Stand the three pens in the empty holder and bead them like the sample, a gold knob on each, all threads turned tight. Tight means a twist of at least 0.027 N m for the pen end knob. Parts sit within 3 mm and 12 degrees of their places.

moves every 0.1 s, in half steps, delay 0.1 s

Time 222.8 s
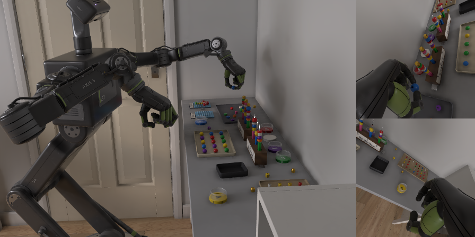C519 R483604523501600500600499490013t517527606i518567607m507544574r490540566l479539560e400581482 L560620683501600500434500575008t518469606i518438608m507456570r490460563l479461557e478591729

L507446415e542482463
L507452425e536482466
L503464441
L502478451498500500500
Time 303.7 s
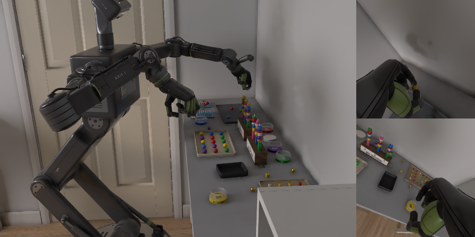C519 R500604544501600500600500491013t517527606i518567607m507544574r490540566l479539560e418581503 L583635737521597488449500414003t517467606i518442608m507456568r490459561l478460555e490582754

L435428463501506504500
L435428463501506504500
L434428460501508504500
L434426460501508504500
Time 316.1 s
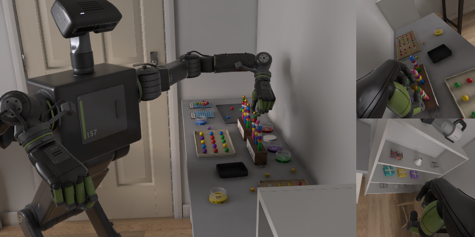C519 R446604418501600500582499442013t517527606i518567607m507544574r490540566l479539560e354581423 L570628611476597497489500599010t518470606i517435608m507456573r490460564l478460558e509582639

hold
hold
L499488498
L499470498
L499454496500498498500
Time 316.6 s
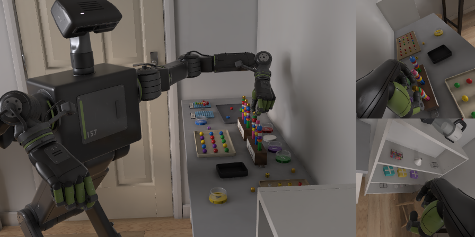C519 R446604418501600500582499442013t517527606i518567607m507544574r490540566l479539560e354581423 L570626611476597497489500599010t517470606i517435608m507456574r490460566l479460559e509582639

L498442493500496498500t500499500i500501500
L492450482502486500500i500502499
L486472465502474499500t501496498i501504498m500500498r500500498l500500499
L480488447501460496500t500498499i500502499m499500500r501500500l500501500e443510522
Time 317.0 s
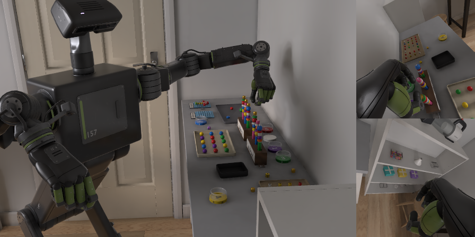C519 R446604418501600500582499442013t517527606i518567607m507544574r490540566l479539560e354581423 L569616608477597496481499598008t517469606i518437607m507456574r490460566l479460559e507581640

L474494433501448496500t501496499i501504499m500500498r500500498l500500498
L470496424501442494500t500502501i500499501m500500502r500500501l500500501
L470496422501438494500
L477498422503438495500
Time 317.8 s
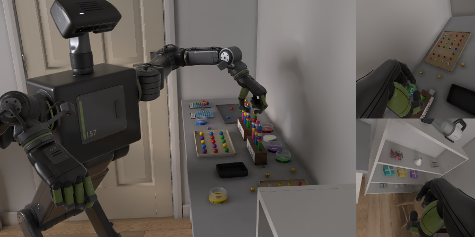C519 R445604418501600500582499442013t517527606i518567607m507544574r490540566l479539560e354581422 L562615577493599488413499549008t518469606i518437607m506456575r490460566l478461560e488576647

L548528457504440499500
L552542468506438500500
L548554475506438501500
L547562479506438501500
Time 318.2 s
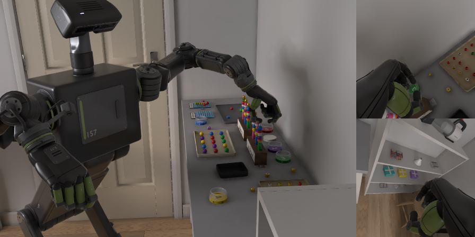C519 R446604418501600500582499442013t517527606i518567607m507544574r490540566l479539560e354581422 L572622568498600490400498505008t518469606i518437607m506456575r490460566l478461560e505573641

L546564483508438502500
L546564483508438502500
L546564483508438502500
L546564483508438502500
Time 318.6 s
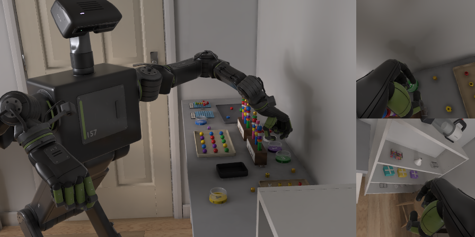C519 R446604418501600500582499442013t517527606i518567607m507544574r490540566l479539560e354581423 L582636564500600494409498459008t518469606i518437607m506456575r490460566l478461560e524579628

L544562482508440502500
L536552487506450501500
L525536490504462499500
L514520495502478499500
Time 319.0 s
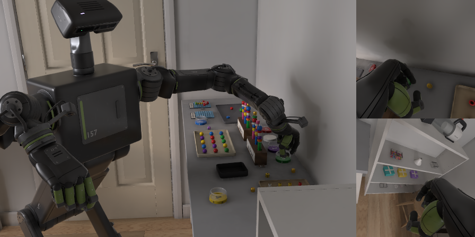C519 R446604417501600500582499442013t517527606i518567607m507544574r490540566l479539560e354581423 L592649560500600499433499426008t518469606i518437607m506456575r490460566l478461560e538589611

hold
hold
hold
hold
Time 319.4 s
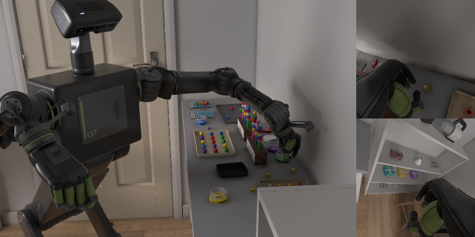C519 R446604418501600500582499442013t517527606i518567607m507544574r490540566l479539560e354581423 L593651560500600500438500422008t518469606i518437607m506456575r490460566l478461560e540591607

L500498500500500500500
L500496502
hold
hold
L500500500499498498500
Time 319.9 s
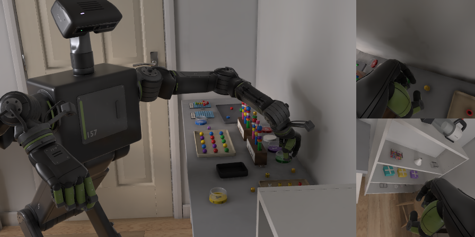C519 R446604417501600500582499442013t517527606i518567607m507544574r490540566l479539560e354581423 L593651560500600500438500422008t518469606i518437607m506456575r490460566l478461560e540591607

L502508500492492490500
L506516501487484480500e496496509
L508522502484478473500
L508526502484478473500
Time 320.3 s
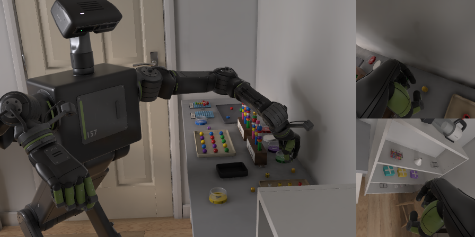C519 R446604417501600500582499442013t517527606i518567607m507544574r490540566l479539560e354581423 L594653560508600495443500418008t518469606i518437607m506456575r490460566l478461560e539591608

L503532503488486482500
L502536500
L500532500499500498500
L498522500t500495500i500504500
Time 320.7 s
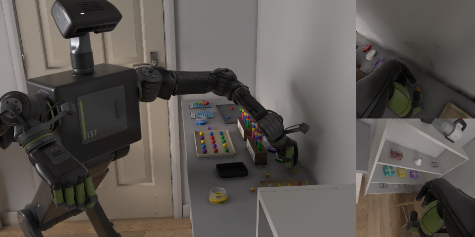C519 R446604418501600500582499442013t517527606i518567607m507544574r490540566l479539560e354581422 L596660560522597487452500412008t518469606i518437607m506456575r490460566l478461560e539593609

L498508501
Li500505500
L500498502t500499500i500502500
Lt500501499i500502499m500500499r500500499l501500499
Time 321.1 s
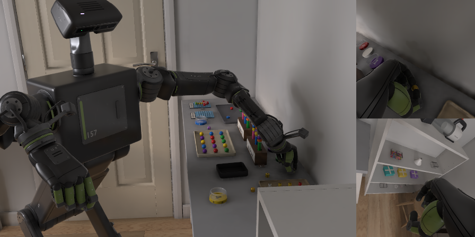C519 R446604418501600500582499442013t517527606i518567607m507544574r490540566l479539560e354581422 L596663560523597487452500412003t518466606i518440608m506456575r490460566l478461560e539594608

Lm500500497r500500497l501500498
Lt500499499i500503499l501500497
Li500502499m500500497r500500497
Lm500500497r500499498l500500498
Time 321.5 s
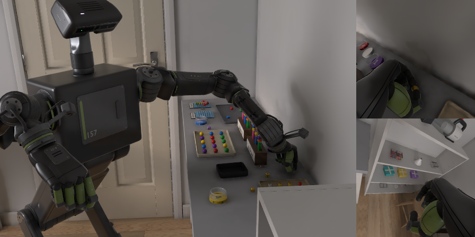C519 R446604418501600500582499442013t517527606i518567607m507544574r490540566l479539560e354581422 L596663560523597487452500412003t518467606i518442607m507456572r490460564l479461558e539594608

Lt500498499m500500497r500499498l500499498
hold
L498496500
L498488500
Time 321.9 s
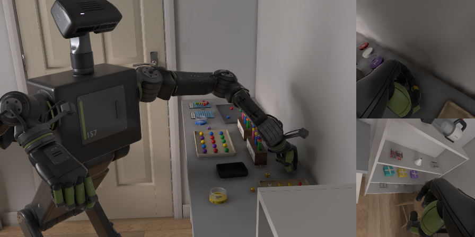C519 R446604418501600500582499442013t517527606i518567607m507544574r490540566l479539560e354581422 L596663560523597487452500412003t518466606i518441608m507456569r490459561l479460555e539594608

L500474500
L500456502
L497440503
L492420508
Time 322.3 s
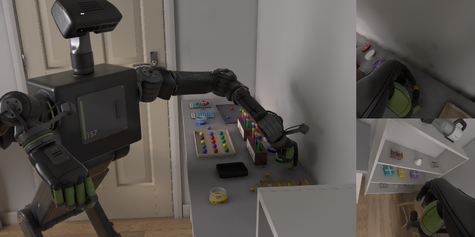C519 R446604418501600500582499442013t517527606i518567607m507544574r490540566l479539560e354581422 L596658560523597487452500412003t518466606i518441608m507456569r490459561l479460555e539592609

L484408521
L477404531502502500500
L471406540502504499500
L470408544502504499500
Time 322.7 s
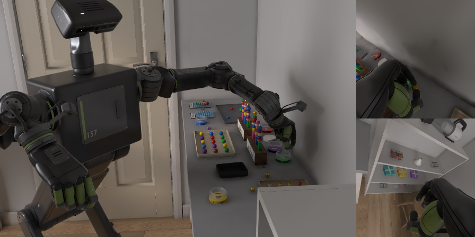C519 R446604417501600500582499442013t517527606i518567607m507544574r490540566l479539560e354581422 L593639564523597488451500413003t518466606i518441608m507456569r490459561l479460555e535586616

L470410544502504500500
L471418540502504500500
L475432533
L483452525500502500500
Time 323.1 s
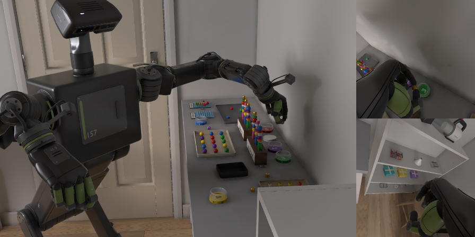C519 R446604418501600500582499442013t517527606i518567607m507544574r490540566l479539560e354581422 L587620574523597488448502414003t518466606i518441608m507456569r490459561l479460555e527580625

L487472519500502500500
L487490519502502500500
L481502526
L471514542e453490538
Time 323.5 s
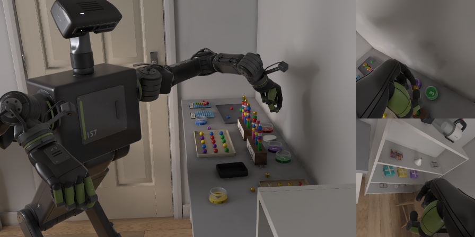C519 R446604418501600500582499442013t517527606i518567607m507544574r490540566l479539560e354581422 L583613579523597489447502415003t518466606i518441608m507456569r490459561l479460555e523578630

L461520556500502500500e432484547
L457522563500504498500e420480547
L455522563502504499500e419484541
L467516547e437484527
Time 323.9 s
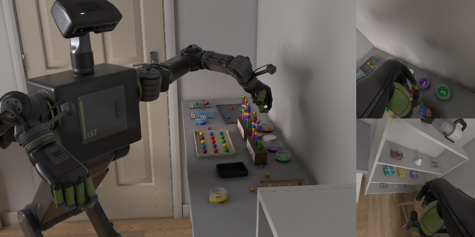C519 R446604418501600500582499442013t517527606i518567607m507544574r490540566l479539560e354581422 L576618591523597489446503416003t518466606i518441608m507456569r490459561l479460555e509575639

L480510530e459488516
L490504514
hold
L500500498
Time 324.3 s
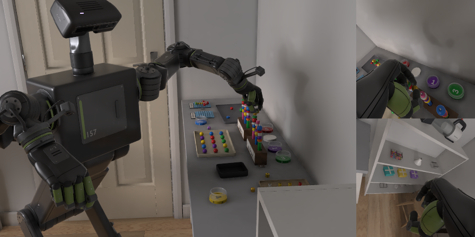C519 R446604418501600500582499442013t517527606i518567607m507544574r490540566l479539560e354581423 L571620599523597489445504417003t518466606i518441608m507456569r490459561l479460555e499572643

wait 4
L500500498
hold
hold
hold
L503506495
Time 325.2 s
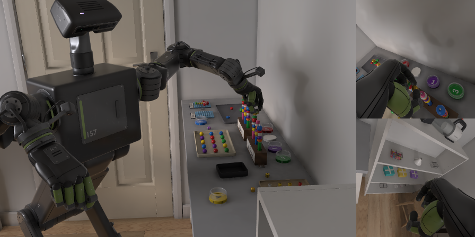C519 R446604418501600500582499442013t517527606i518567607m507544574r490540566l479539560e354581423 L571621599523597489445504417003t518466606i518441608m507456569r490459561l479460555e499572643

L504514491
L504518493
L501514496
L500510500
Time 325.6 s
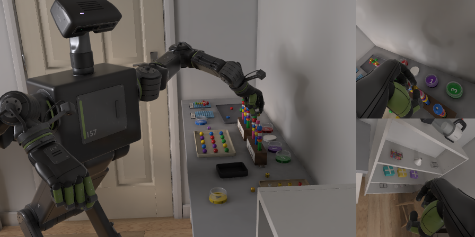C519 R446604418501600500582499442013t517527606i518567607m507544574r490540566l479539560e354581423 L572623597523597489445504417003t518466606i518441608m507456569r490459561l479460555e501572643

L500508500
L500508502
L500508502
L500506502
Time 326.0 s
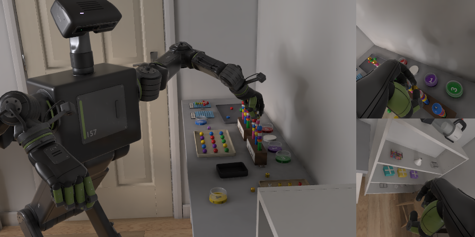C519 R446604418501600500582499442013t517527606i518567607m507544574r490540566l479539560e354581423 L572626598523597489445504417003t518466606i518441608m507456569r490459561l479460555e501572643

L500504500500504500500
L500504498500524500500t500499501
L500502498500548500500
L502500500500570500500
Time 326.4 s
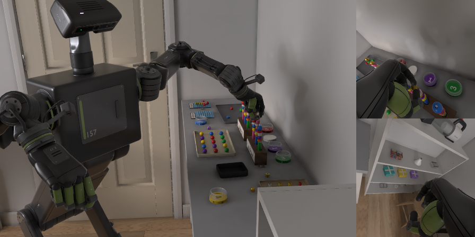C519 R446604418501600500582499442013t517527606i518567607m507544574r490540566l479539560e354581423 L572627598522597487439504421003t518466606i518441607m507456569r490459561l479460555e498571644

L502500500500582500500e421488517
L500500500500580500500
L502500499498576500500
L502498499499568498500e479464495
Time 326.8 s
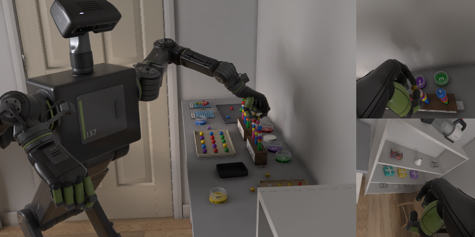C519 R445604418501600500582499442013t517527606i518567607m507544574r490540566l479539560e354581423 L571627597511597478406503466003t518466607i518441607m507456569r490459561l479460555e483568647

L504498501500560498500
L506498501500556498500e501514502
L506498500500558498500e503566513
L502500499500564498500t500498498
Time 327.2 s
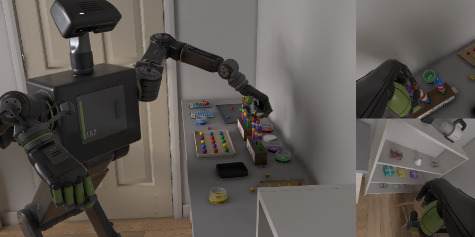C519 R446604418501600500582499442013t517527606i518567607m507544574r490540566l479539560e354581422 L571627597500597475401503513003t518467607i518441607m507456569r490459561l479460555e481565647

L501502496500572500500
L501502494500578500500
L501500494500584500500t500498499
L501500496500576500500
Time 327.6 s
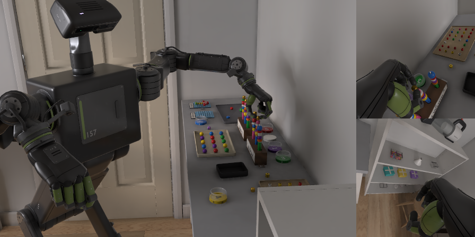C519 R446604418501600500582499442013t517527606i518567607m507544574r490540566l479539560e354581422 L571627597488597478421504562003t518467606i518441607m507456568r490459561l479460555e488579647

L501500496500558500500t500499500
L500500498500532500500i500501500
L500500498502512500500t500501500i500499500
Lt500504501i500496500
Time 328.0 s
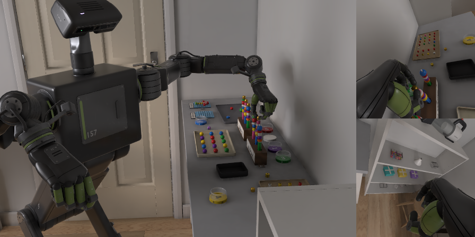C519 R446604418501600500582499442013t517527606i518567607m507544574r490540566l479539560e354581423 L571627597480597484455505589003t518467606i518442607m507456568r490459561l479460555e500583644

Lt500504500
hold
L499498498t499500499i499498500m500500503r500500502l500500502
Lm500500504l500501503
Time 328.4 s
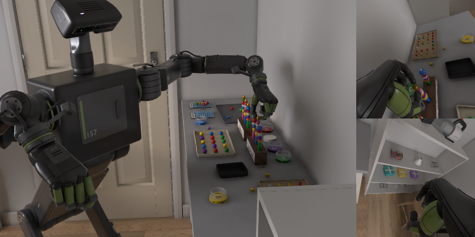C519 R446604418501600500582499442013t517527606i518567607m507544574r490540566l479539560e354581422 L571627597479597485456504590009t518471607i518438607m507456568r490459561l479460555e500583643

Lm500500504
Lr500500502l500501502
Lm500500502
L500496498r500500502l500500501
L500482498
